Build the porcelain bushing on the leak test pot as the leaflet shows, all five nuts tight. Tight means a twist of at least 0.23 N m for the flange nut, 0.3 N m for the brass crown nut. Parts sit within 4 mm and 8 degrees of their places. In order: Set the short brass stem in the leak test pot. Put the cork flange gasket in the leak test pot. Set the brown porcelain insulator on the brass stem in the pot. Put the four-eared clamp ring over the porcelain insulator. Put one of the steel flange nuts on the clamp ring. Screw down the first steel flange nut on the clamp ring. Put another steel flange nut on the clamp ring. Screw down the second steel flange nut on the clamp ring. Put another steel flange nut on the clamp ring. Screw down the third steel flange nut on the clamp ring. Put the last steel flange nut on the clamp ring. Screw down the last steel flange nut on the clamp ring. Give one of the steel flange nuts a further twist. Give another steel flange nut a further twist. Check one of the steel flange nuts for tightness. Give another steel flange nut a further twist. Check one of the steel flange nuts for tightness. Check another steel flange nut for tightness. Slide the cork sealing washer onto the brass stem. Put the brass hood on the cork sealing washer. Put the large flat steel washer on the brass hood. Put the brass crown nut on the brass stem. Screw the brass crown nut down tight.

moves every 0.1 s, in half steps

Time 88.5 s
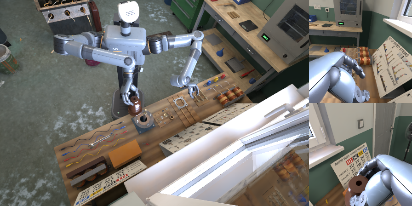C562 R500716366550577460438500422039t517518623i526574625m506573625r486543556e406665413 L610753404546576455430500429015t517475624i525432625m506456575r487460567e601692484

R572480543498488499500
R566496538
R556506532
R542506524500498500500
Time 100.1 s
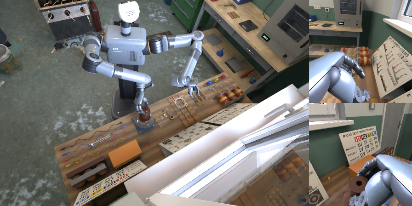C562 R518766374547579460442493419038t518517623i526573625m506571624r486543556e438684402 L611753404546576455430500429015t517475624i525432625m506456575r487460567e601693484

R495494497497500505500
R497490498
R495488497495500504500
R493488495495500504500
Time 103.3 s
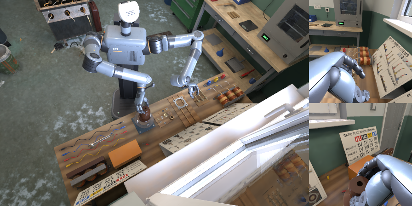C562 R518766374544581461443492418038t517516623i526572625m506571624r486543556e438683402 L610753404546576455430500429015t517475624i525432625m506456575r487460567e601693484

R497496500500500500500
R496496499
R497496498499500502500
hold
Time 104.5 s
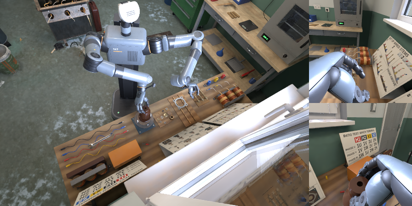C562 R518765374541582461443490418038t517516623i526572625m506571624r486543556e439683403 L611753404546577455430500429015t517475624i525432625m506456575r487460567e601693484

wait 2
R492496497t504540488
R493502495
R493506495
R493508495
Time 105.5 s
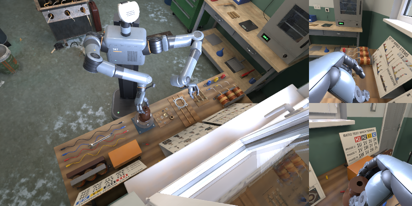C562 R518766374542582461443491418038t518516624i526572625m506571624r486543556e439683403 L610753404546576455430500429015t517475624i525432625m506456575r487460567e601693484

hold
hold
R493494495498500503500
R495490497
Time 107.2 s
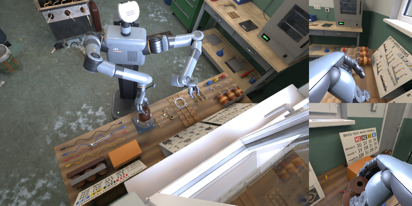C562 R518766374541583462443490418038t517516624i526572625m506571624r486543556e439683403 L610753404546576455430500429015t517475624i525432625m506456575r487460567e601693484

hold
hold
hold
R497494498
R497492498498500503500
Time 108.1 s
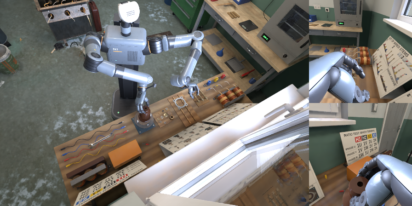C562 R518765374539584463444490418038t516516624i526572625m506571624r486543556e439683403 L611753404546577455430500429015t517475624i525432625m506456575r487460567e601693484

R494492498
hold
hold
R494498498
R494502498
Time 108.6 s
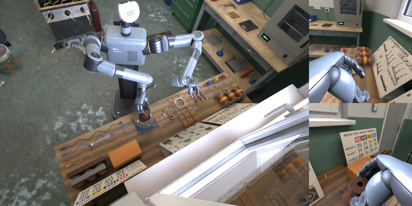C562 R518765374540584463444490418038t516516624i526572625m506571624r486543556e439683403 L611753404546576455430500429015t517475624i525432625m506456575r487460567e601693484

R494506498
R495508497
R496496499
hold
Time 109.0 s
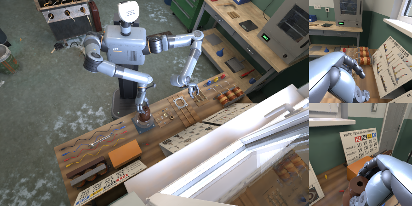C562 R518765374540584462444490418038t516516624i526572625m506571624r486543556e440683403 L610752405546576455430500429015t517475624i525432625m506456575r487460567e601693484

hold
hold
hold
hold
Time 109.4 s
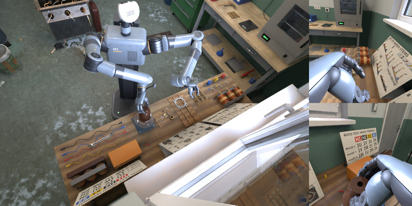C562 R518765374539584462444490418038t516516624i526572625m506571624r486543556e440683403 L610753404546576455430500429015t517475624i525432625m506456575r487460567e601693484

R495492497t504540488m500483493
R496490495
R493488495498500503500
R491488496497500505500
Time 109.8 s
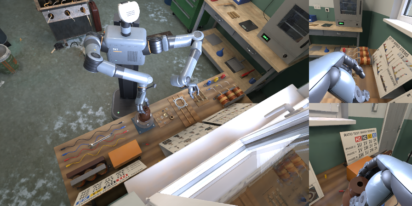C562 R518765374539584463444490418038t517516624i526572625m506570624r486543556e439683403 L611753404546577455430500429015t517475624i525432625m506456575r487460567e601693484

R491488496497502505500
hold
hold
hold
R493494495
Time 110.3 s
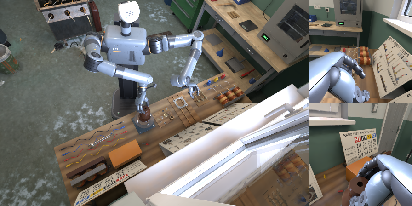C562 R518765374538585463444489418038t517516624i526572625m506570624r486543556e440682403 L611753404546577455430500429015t517475624i525432625m506456575r487460567e601693484

R493498495
R493504495
R493508495
R493508495
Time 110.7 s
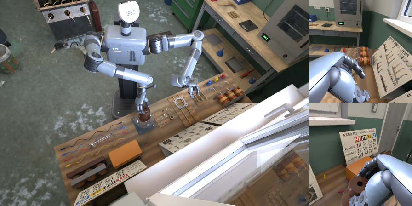C562 R518766374538584462443489418038t518516624i526572625m506570624r486543556e440683403 L610752405546576455430500429015t517475624i525432625m506456575r487460567e601693484

R497496498499500502500
hold
hold
R494496498
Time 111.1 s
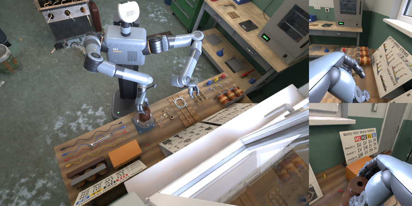C562 R518766374538585463444489418038t518516624i526572625m506570624r486543556e440683403 L610753404546576455430500429015t517475624i525432625m506456575r487460567e601693484

hold
hold
R493498495497500501500
R493498495497500498500
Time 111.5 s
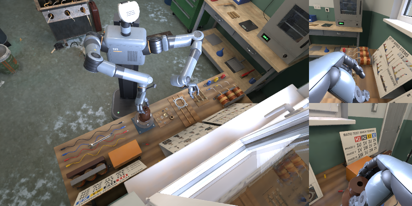C562 R518766374539584463444490418038t518516624i526572625m506570624r486543556e440683403 L610753404546576455430500429015t517475624i525432625m506456575r487460567e601693484

R492498497497500498500
R492498497498500496500
R492498497498502496500t501540488i499481494
R492498497499502494500
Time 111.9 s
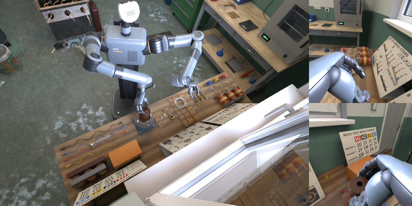C562 R518766374542583462443491418038t517516624i526572624m506570624r486543556e439683402 L611753404546576455430500429015t517475624i525432625m506456575r487460567e601693484

R491498496499500494500
R491500496499500494500
hold
R491498499498500499500
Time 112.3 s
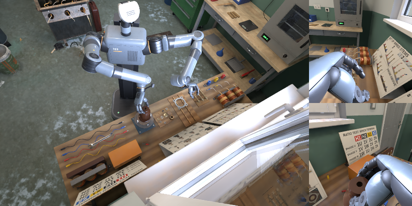C562 R518766374545581462443493418038t517515624i526571624m506570624r486543556e437683402 L611753405546576455430500429015t517475624i525432625m506456575r487460567e601693484

hold
hold
R494492498500496503500
R497488498502492504500
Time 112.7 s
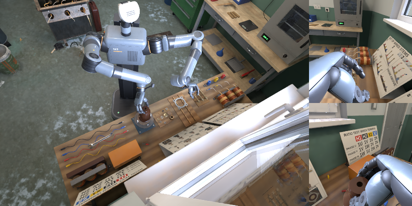C562 R518766374544582464444493417038t516515624i526571624m506570624r486543556e437683402 L611753404546577455430500429015t517475624i525432625m506456575r487460567e601693484

R495488497503482502500
R495490497500470500500
R492492497497464501500
R492492497499464502500t505541488
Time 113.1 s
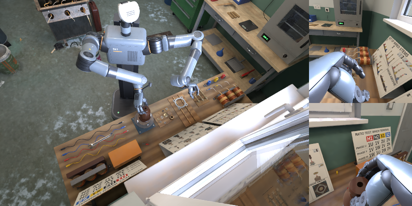C562 R518765373550583475464494407038t515515624i526571624m506570624r486543556e430681402 L610753404546576455430500429015t517475624i525432625m506456575r487460567e601693484

R493492495500464500500
R493492495498464499500
R492492497497464501500
R492492497497464501500
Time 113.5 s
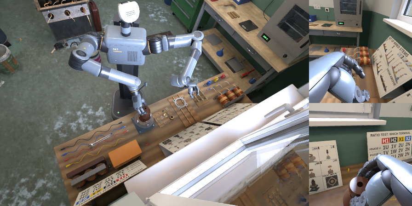C562 R518765373555583489489494401038t516516624i526571624m506570624r486543556e421680402 L610753404546577455430500429015t517475624i525432625m506456575r487460567e601693484

R495492497500464500500
R495490497500464500500
R495490497498468499500
R493492495498476499500
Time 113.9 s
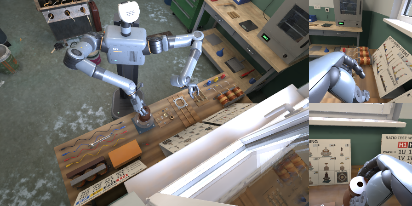C562 R519765373556583503514494401038t516516624i526571624m506570624r486543556e415679403 L611753404546577455430500429015t517475624i525432625m506456575r487460567e601693484

R494492498500486500500
hold
R494492498t505540488
hold
L494500501t500504500i500497500
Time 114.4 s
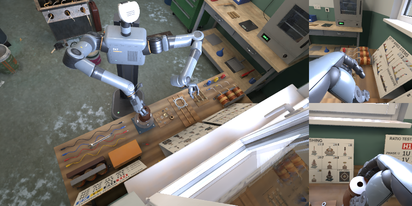C562 R519765373555583505518494402038t516516624i526571624m506571624r486543556e414679403 L611753404546576455430500429015t517475624i525432625m506456575r487460567e601693484

L484508501501506498500t500509500i501491500
R496492499 L470518501503514500500t500514500i501486500
L452530498504522498500t500517500i501483500
L438542498505528496500t500518500i502483500
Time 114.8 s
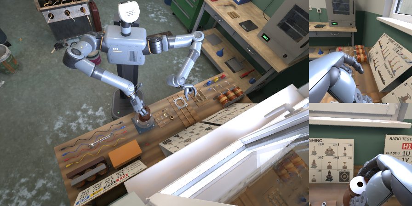C562 R519765373555583505517494402038t516516624i526571624m506571624r486543556e414679403 L603758404542577452422503438039t517491624i527415625m506456575r487460567e601692483

L431548498506532495500t500518500i501483500
Rt506540487i499481494 L428550499508534496500t500518498i501486500
L428550499507534497500t500513498i501488499
L431548498507534497500
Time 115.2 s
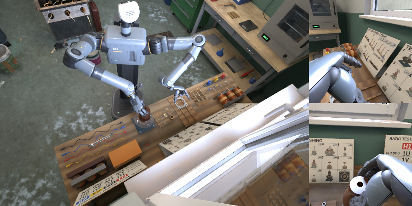C562 R519765373555583505518494402038t516516624i526571624m506571624r486543556e414679403 L588769403531578446409508460069t516511622i529396624m506456575r487460567e601689471

L431548498507534497500
R496492499 L431550498507534497500
L431550498508536496500
L429548497508536496500
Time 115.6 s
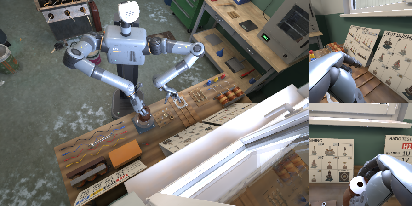C562 R519765373555583505518494402038t516516624i526571624m506571624r486543556e414679403 L573781402519581444402513486070t516513622i529396624m506456575r487460567e597688452

L426548497507534497500e460520399
L423550498507532497500e451526395
Re502492504 L419548497506532495500
L416546498505532496500
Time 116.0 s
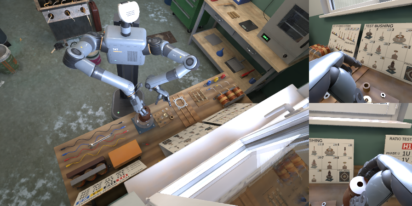C562 R519765373555583505518494402038t516516624i526571624m506571624r486543556e414678403 L555792401508583444402517511070t516513622i529396624m506456575r487460567e587695430

L410544500505532496500e427548413
L408542502503528495500e400538406
L406538503503526495500e375530410
L406534503503524495500e369528429
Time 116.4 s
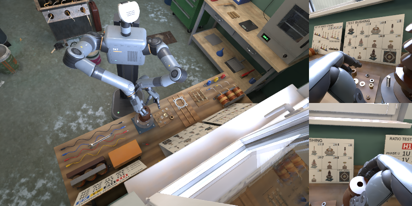C562 R519765373555583505518494402038t516516624i526571624m506571624r486543556e415678403 L535801402499584446407519531070t516513622i529396624m506456575r487460567e566704410

L408534499502522497500e392534452
L416534495502520497500e405530468
L434528486502514497500e423516481
L453524477501508498500e452508489
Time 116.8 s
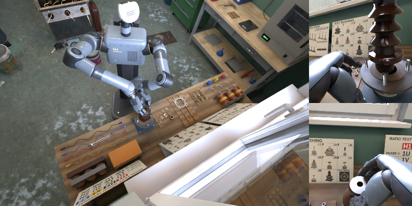C562 R519765373555583505518494402038t517516624i526572624m506571624r486543556e415678403 L519808399495585447412521542070t516513622i529396624m506456575r487460567e544710402

L468520473
L479516478
L488508489
hold
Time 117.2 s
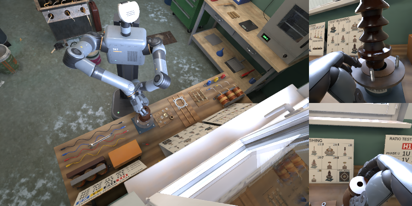C562 R519765373555583505518494402038t517516624i526572624m506571624r486543556e415678403 L515811395495585448412521543070t516513622i529396624m506456575r487460567e541712402

Rt506540487i499481494m499484494
hold
hold
hold
L497498500
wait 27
L497500498
L495502494
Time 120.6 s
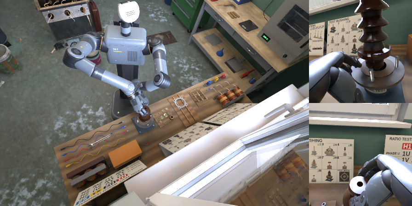C562 R519765373555583505518494402038t517516624i526572624m506571624r486543556e415678403 L515811395494585447412521543070t516513622i529396624m506456575r487460567e541711402

L494504491
L493506493
L495508497
L497510498
